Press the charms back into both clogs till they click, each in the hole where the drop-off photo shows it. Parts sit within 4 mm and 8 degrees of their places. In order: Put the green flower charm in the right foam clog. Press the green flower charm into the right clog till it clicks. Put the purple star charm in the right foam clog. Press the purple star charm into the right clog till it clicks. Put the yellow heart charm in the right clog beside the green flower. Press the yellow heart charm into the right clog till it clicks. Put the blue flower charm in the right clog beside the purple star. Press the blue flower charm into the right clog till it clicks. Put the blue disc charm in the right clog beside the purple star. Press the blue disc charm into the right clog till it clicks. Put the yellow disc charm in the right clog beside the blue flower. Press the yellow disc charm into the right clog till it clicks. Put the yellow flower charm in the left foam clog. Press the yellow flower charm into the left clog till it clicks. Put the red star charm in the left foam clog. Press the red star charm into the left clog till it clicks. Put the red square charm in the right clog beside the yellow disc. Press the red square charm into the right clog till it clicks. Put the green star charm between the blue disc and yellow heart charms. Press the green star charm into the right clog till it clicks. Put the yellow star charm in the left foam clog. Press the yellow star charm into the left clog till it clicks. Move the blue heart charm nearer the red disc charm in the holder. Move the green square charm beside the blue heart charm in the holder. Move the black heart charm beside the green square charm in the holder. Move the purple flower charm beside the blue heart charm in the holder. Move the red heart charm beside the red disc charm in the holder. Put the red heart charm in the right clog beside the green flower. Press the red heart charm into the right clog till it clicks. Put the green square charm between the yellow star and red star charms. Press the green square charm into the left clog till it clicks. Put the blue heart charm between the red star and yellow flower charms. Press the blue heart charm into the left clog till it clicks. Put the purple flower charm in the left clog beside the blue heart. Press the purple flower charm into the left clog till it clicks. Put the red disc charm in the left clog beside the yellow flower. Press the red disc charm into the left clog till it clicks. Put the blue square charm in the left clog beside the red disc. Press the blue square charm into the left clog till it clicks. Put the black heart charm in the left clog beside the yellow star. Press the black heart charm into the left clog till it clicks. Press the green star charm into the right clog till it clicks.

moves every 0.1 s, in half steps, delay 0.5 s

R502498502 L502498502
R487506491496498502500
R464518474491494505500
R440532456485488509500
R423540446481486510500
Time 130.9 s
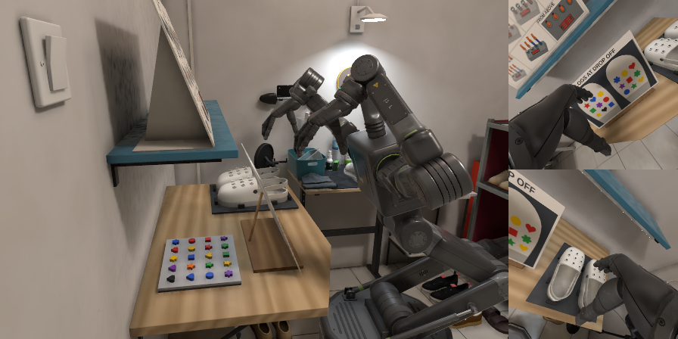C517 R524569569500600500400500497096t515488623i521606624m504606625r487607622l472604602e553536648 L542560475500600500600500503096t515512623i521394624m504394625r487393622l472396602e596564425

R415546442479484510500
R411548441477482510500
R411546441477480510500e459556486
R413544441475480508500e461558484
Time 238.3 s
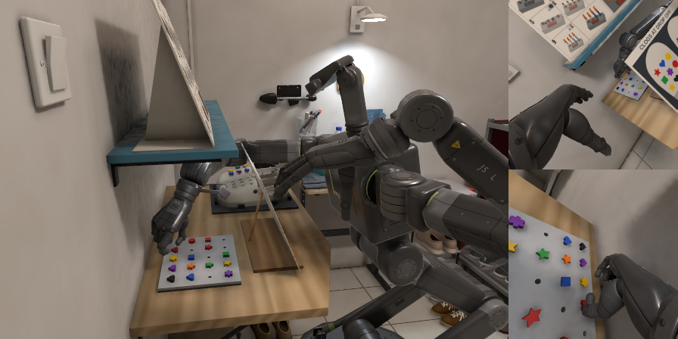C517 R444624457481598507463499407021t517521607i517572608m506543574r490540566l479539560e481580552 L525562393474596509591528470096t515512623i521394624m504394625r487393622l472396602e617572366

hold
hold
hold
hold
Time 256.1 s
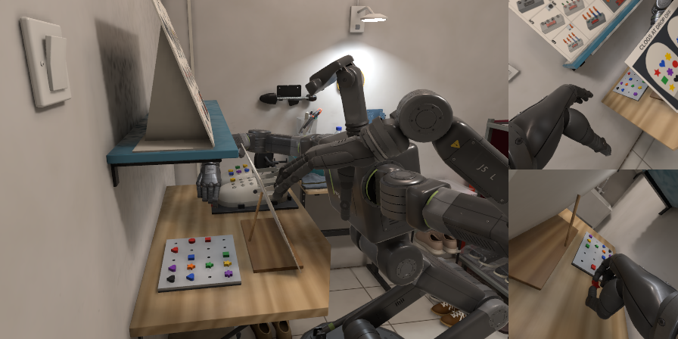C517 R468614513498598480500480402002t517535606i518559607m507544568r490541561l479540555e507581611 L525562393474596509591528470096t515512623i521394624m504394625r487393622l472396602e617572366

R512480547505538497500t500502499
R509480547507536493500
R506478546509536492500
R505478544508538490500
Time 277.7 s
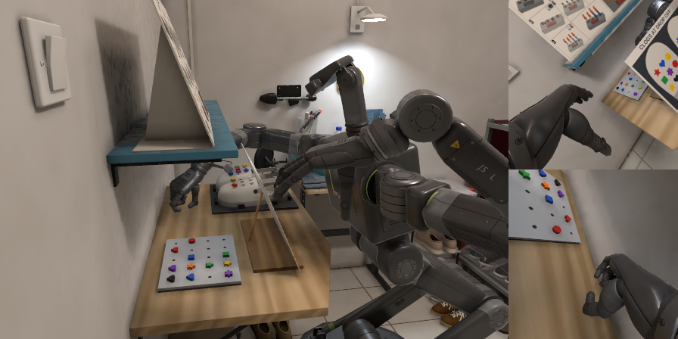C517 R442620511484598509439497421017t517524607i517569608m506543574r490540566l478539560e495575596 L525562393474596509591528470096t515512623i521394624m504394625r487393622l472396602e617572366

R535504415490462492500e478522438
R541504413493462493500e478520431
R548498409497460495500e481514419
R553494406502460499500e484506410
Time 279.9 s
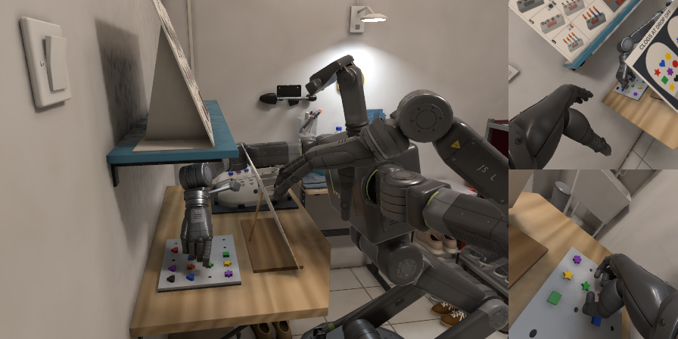C517 R468624448500600498514498401017t517524607i517569608m506543574r490540566l478539560e481582547 L525562393474596509591528470096t515512623i521394624m504394625r487393622l472396602e617571366

R501514502500498500500t500503499i500495500
R501530502
R501530502i500495500
R501514502t501502500i501495500
Rt501502500i501495500
Rt500503500i500495500
Rt500504500i501495500
Rt500504500i501495500
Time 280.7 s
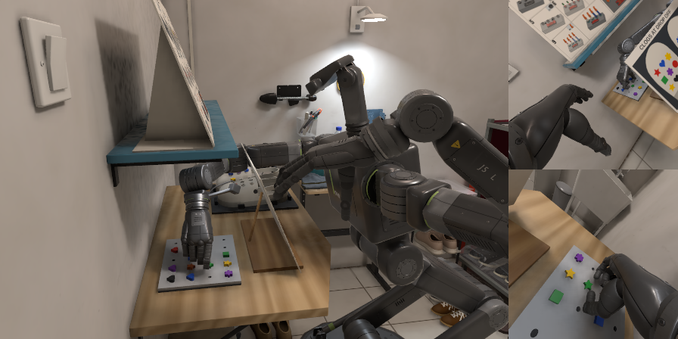C517 R468629448501600498515498401013t517527606i517565608m506543574r490540566l478539560e481585547 L525562393474596509591528470096t515512623i521394624m504394625r487393622l472396602e617572366

Rt500504500i501495500
Rt500503500i500495500
Rt500500499i500499499l501500499
Rt500501498i500497498m500500497r500501498l501501498
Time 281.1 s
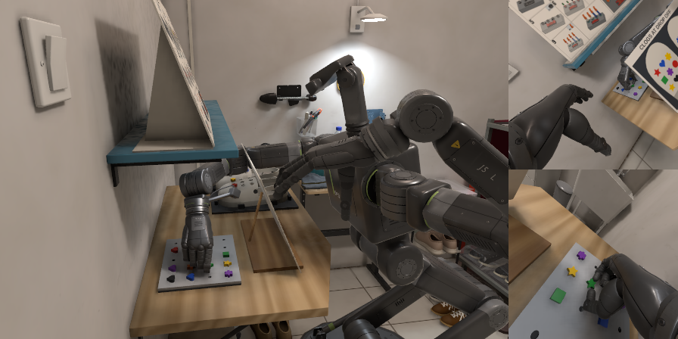C517 R468630448500600498515498401007t518530606i518560608m506543574r490540566l478539560e481585547 L525562393474596509591528470096t515512623i521394624m504394625r487393622l472396602e617571366

Rr500500497l501500497
Rt500503499i500496498m500500497r500500497
Rm500500497r500500497l500500497
Rm500500497r500500497
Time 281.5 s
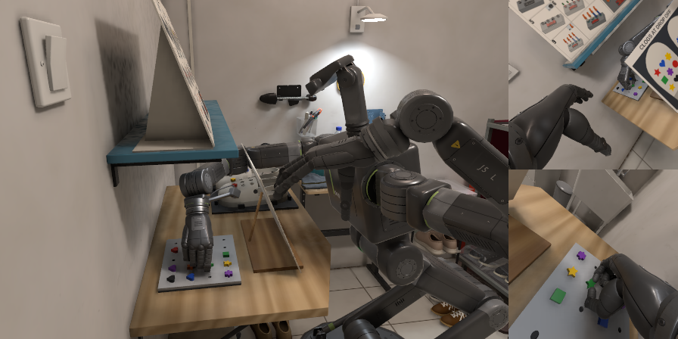C517 R468629448501600498515498401003t517532607i519557609m506543574r490540566l478539560e481585547 L525562393474596509591528470096t515512623i521394624m504394625r487393622l472396602e617571366

R501492502m500500497
R501482504i501495498m500500497r500501498l500501498
R495468511498502501500i501496498m500501498
R487460523497506502500t500501499
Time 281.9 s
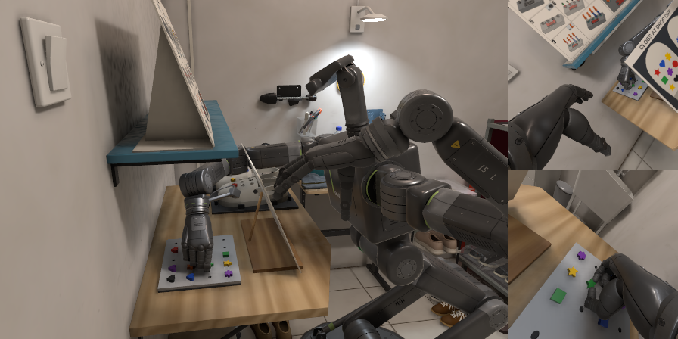C517 R468630448500600498515498401003t518532606i518557608m506543571r490540563l479539557e481585547 L525562393474596509591528470096t515512623i521394624m504394625r487393622l472396602e617571366

R470464549493514504500m500500501r500501500l500500501
R453474574489520505500e502492580
R443486592487524506500e510500599
R442492601486526507500e517504602
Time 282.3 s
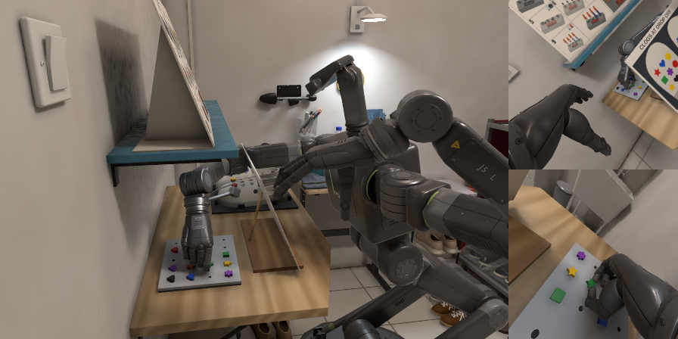C517 R468628448500600498515498401002t518533606i518557608m506544567r490540560l479540554e481584548 L525562393474596509591528470096t515512623i521394624m504394625r487393622l472396602e617572366

R445492603487526509500
R450490607489526509500
R459484608492524513500
R465482611492522513500
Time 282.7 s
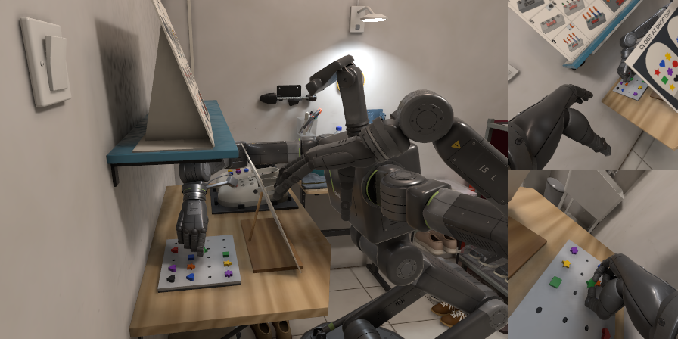C517 R462622456498600494507494400002t518533606i519557608m506544567r490541560l478540554e481582557 L525562393474596509591528470096t515512623i521394624m504394625r487393622l472396602e617572366

R478480612492518513500e552496597
R489476615492516513500e561492596
R503472613492514513500e570492595
R514470613493512512500e578494590
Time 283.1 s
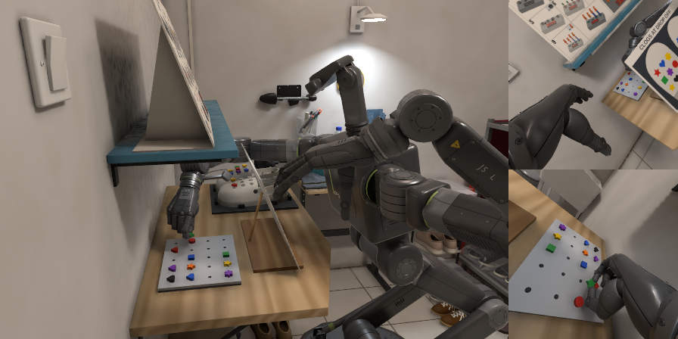C517 R451621476490599486490485402002t518533606i519557608m506544568r490541560l478540555e486583578 L525562393474596509591528470096t515512623i521394624m504394625r487393622l472396602e617572366

R528470611495512511500e585490585
R539466606498512508500
R550466601502512506500
R556462597503512505500
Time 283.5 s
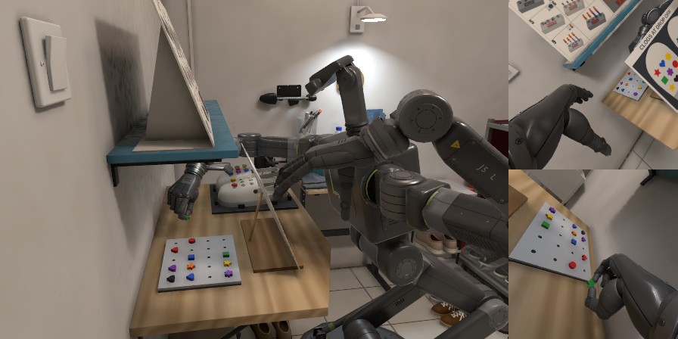C517 R445617499479596482478478405002t518533606i519557608m506544568r490541560l478540555e496583598 L525562393474596509591528470096t515512623i521394624m504394625r487393622l472396602e617572366

R561464594506512501500
R561468594508512497500i501495498
R560470595509508492500t500502499m500500499l501500499
R558474599508506487500r500500499
